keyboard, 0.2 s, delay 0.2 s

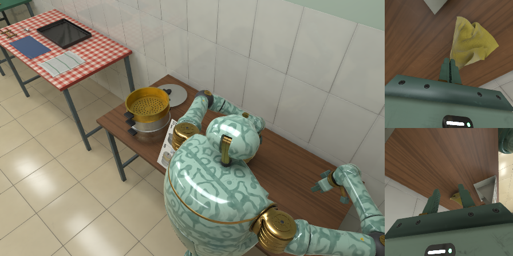R 544 1132 723, -17 93 33, -89 1 -46, 44. L 307 1263 1038, 1 100 1, 10 -1 99, 2. Base. Camera 1462, -1 72 69, 100 1 0

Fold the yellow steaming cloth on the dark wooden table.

R> a8 f25 w10 i6 q3 j4 L> d11 r39 s21 e6 z2
